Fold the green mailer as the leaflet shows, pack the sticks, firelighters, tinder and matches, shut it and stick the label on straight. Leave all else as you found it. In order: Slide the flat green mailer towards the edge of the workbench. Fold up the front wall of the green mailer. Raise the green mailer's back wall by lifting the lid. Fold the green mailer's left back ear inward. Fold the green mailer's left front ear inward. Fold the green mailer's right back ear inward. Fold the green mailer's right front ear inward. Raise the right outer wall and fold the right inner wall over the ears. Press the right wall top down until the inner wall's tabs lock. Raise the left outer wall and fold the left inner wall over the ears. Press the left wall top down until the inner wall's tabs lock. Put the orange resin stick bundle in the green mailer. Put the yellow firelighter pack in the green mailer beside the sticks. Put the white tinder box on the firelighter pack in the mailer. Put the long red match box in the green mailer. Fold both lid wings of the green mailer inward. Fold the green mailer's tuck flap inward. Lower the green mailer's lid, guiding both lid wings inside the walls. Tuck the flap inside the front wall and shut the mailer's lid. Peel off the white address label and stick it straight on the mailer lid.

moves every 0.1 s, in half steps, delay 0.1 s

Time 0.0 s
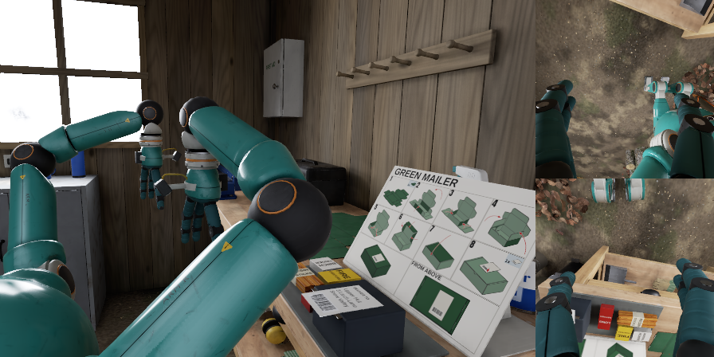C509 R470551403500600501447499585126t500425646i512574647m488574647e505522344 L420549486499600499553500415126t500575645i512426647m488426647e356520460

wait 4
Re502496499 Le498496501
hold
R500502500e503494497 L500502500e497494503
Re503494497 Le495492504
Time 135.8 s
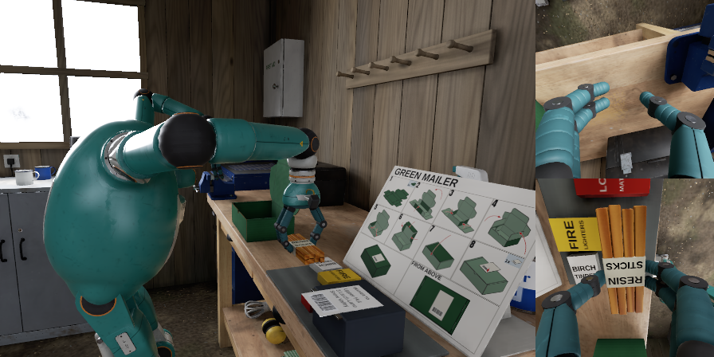C509 R519561448502600499405501468044t500470645i512530647m488530647e467503395 L445553634521597514493487599039t500528645i512472647m488472647e364471637

R481466588493506498500e556514541
R481476601493504498500e566518552
R479480604493504498500
R476490605
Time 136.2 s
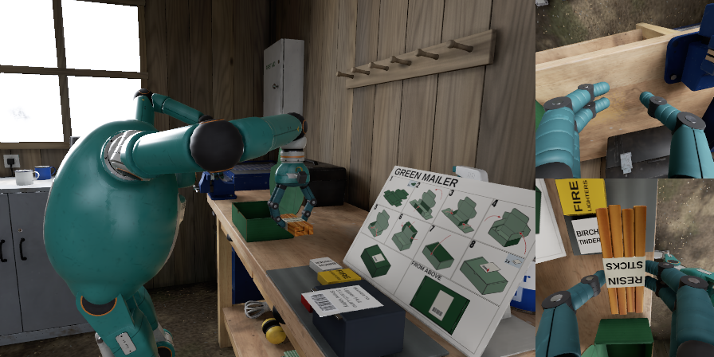C509 R515555466503600495404501472044t500470645i512530647m488530647e476505402 L445553634520597514493487599039t500528645i512472647m488472647e364471637

R476496605500502500500
R474504606
R474508606504500501500e547502579
R473508604505498503500e541490579
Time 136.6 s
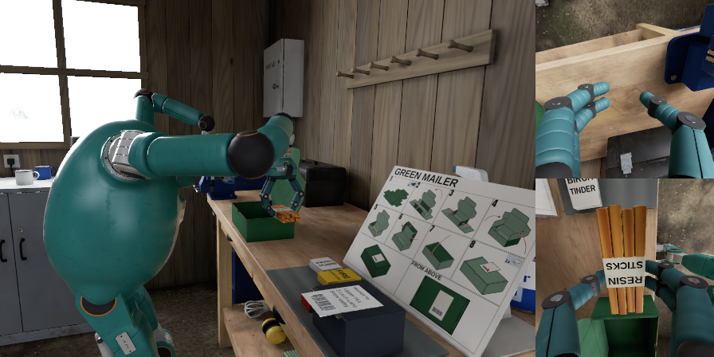C509 R509555492503600494404501473044t500470645i512530647m488530647e493510424 L445553634520597514493487599039t500528645i512472647m488472647e364471637

R473508604505498503500e536498585
R473510604e532510591
R475508603504500501500e526510592
R473510604504498501500e521510594
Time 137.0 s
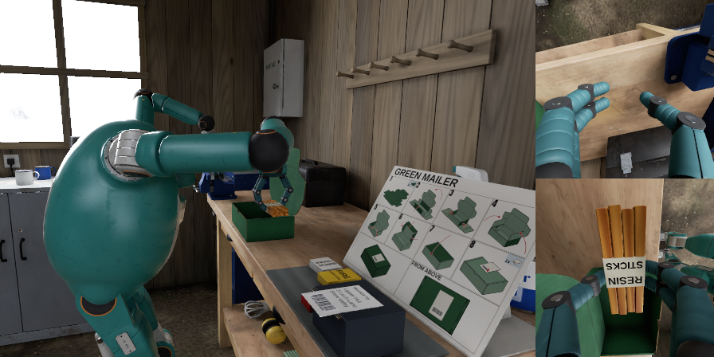C509 R503557516501600497404501472044t500470645i512530647m488530647e500511444 L445553634520597514493487599039t500528645i512472647m488472647e364471637

R473510604504498501500e515510596
R473508604504500501500e507506597
R475510597504500501500
R486504559
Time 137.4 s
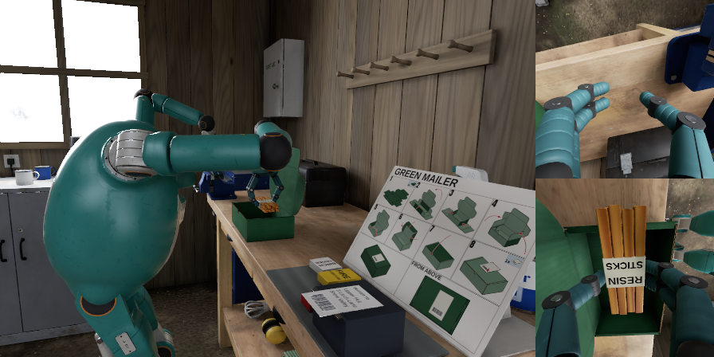C509 R497559539501600500404501471044t500470645i512530647m488530647e502513465 L445553634521597514493487599039t500528645i512472647m488472647e364471637

R496502518
hold
hold
R500524500
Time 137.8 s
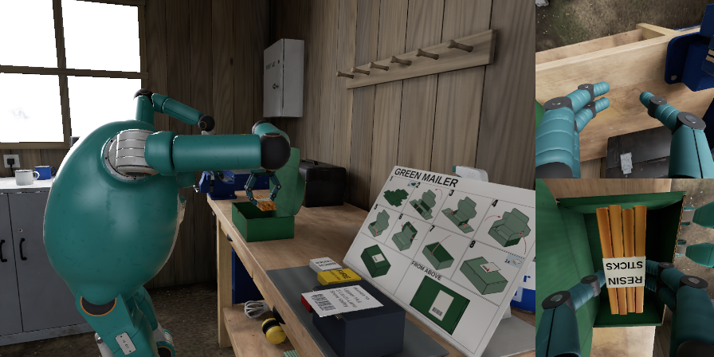C509 R496560541501600501404501471044t500470645i512530647m488530647e502513467 L445553634521597514493487599039t500528645i512472647m488472647e364471637

R499550503
R499564503
R500562500
R500562500
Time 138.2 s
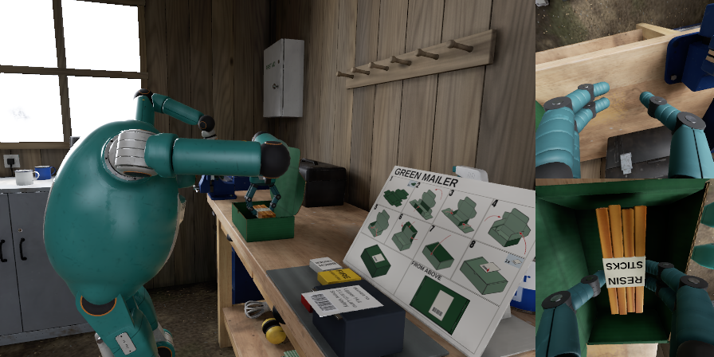C509 R496572541501600500404501471044t500470645i512530647m488530647e502520467 L445553634520597514493487599039t500528645i512472647m488472647e364471637

R498560501
R498546501
R500530500
R500514500
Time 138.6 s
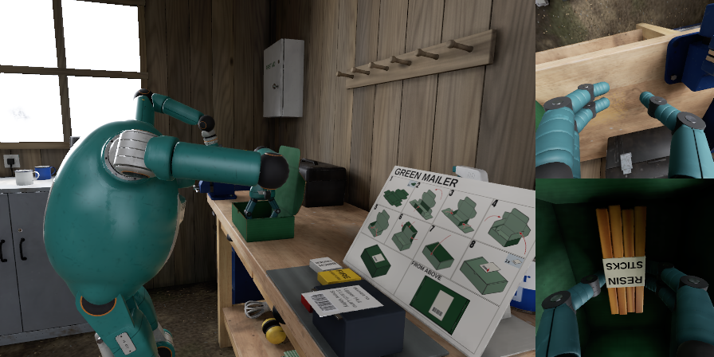C509 R496583541501600500404501471044t500470645i512530647m488530647e501526467 L445553634521597514493487599039t500528645i512472647m488472647e364471637

hold
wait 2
Rt500504499i500496499m500496499
Rt500501500i500500501m500499500
Rt500499500i500502500m500502500
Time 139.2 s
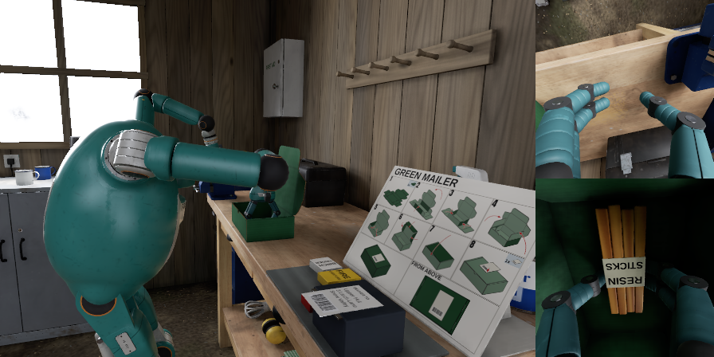C509 R496583541501600501404501471044t500469645i512530647m488530647e501526467 L445553634520597514493487599039t500528645i512472647m488472647e364471637

Rt500498500i500503500m500503500
Rt500496500i500504500m500504500
Rt500492500i500508500m500508500
Rt500484500i500515500m500515500
R502500499t500478500i500521500m500522500
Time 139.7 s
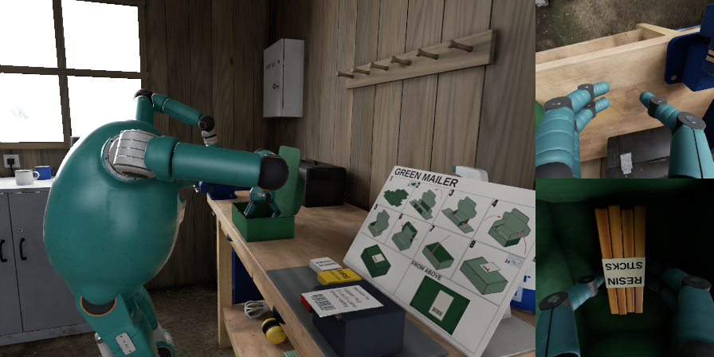C509 R496583541501600501404501471053t500465645i512535647m488535647e501526467 L445553634520597514493487599039t500528645i512472647m488472647e364471637

Rt500479500i500521500m500521500
Ri500514499
hold
hold
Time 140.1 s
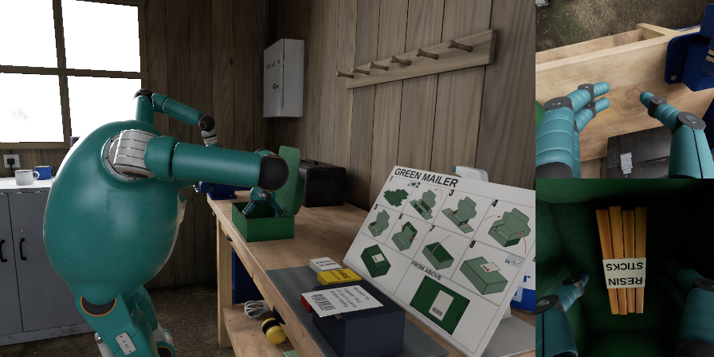C509 R496583541501600501404501471101t500440646i512558647m488558647e501526467 L445553634521597514493487599039t500528645i512472647m488472647e364471637

hold
hold
hold
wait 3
R500478500
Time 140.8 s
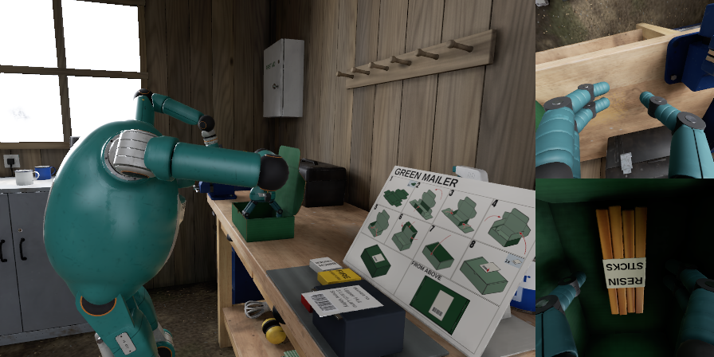C509 R496583541501600501404501471103t500439646i512560646m488560647e501526467 L445553634521597514493487599039t500528645i512472647m488472647e364471637

R500438500
R500412500
R498410501
R497422491499500503500e503452495
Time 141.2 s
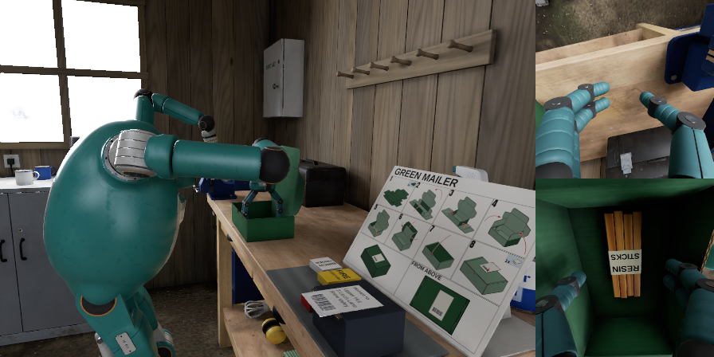C509 R496572541501600501404501471103t500439646i512560646m488560647e501520467 L445553634521597514493487599039t500528645i512472647m488472647e364471637

R498436473499502503500
R496456451499502504500
R492482425500502506500
R490496406501504508500
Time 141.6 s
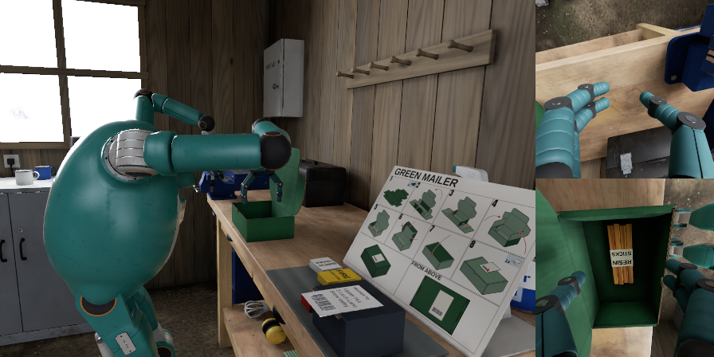C509 R495557533499600501404499472103t500439646i512560646m488560647e502512457 L445553634521597514493487599039t500528645i512472647m488472647e364471637

R490500394499504509500
R499502389499504509500
R512504391500502506500
R533504394e462490397
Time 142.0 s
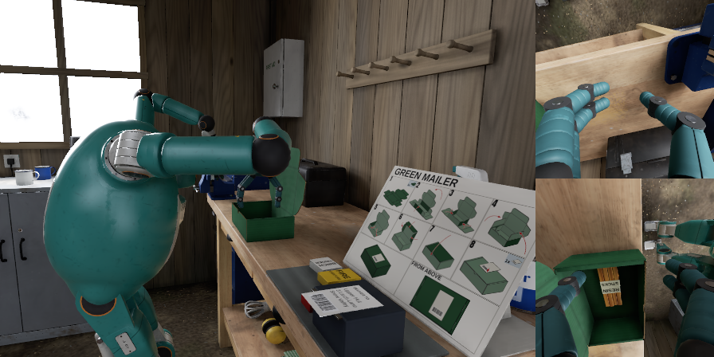C509 R494557510493600501403494475103t500439646i512560646m488560647e497513433 L445553634521597514493487599039t500528645i512472647m488472647e364471637

R552504401e458486411
R562504406499500498500e458488425
R567504408499498496500e460488435
R569506410498498494500
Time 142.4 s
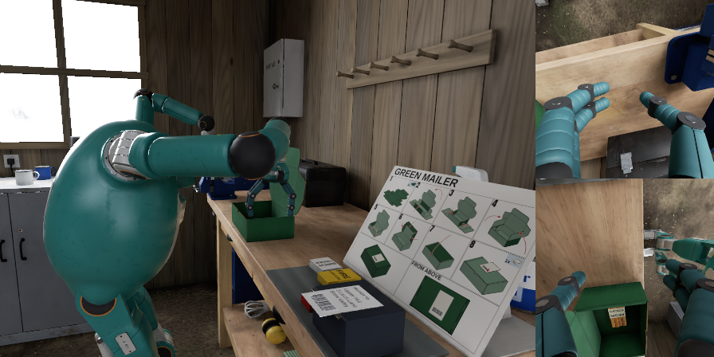C509 R506558488493600501403494475103t500439646i512560646m488560647e488510415 L445553634521597514493487599039t500528645i512472647m488472647e364471637

R569504410
R569504410499500496500
R569506410498498494500
R569506410
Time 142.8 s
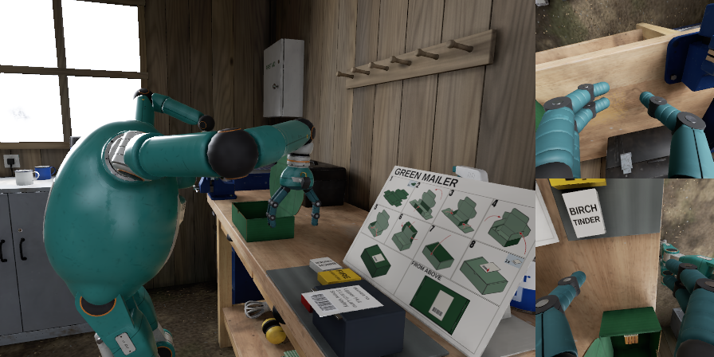C509 R519559470496600500403496474103t500439646i512560646m488560647e482509407 L445553634521597514493487599039t500528645i512472647m488472647e364471636

R567504410501498496500
R567504410500498494500
R567506410e492492494
R553504430499500496500e497494499
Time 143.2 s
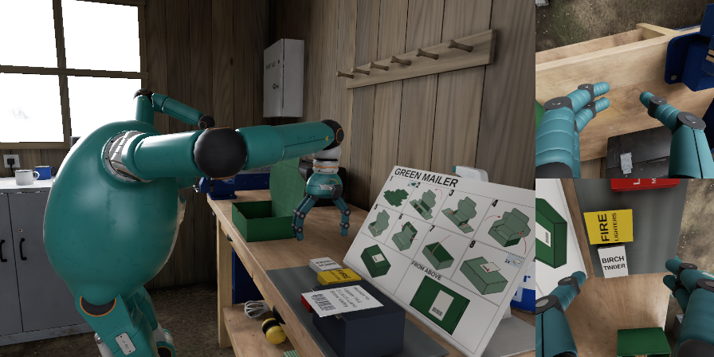C509 R535560450499600500404499473103t500439646i512560646m488560647e478509403 L445553634521597514493487599039t500528645i512472647m488472647e364471636

R525500468
R504502494
hold
hold
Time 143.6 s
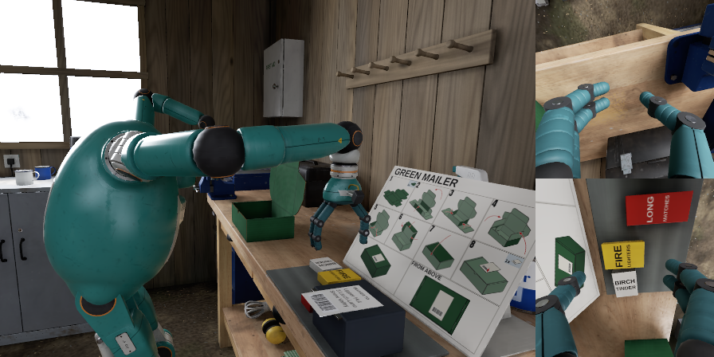C509 R541560440500600500404500473103t500439646i512560646m488560647e477508403 L445553634521597514493487599039t500528645i512472647m488472647e364471637

hold
hold
R501502502
hold
R501500502
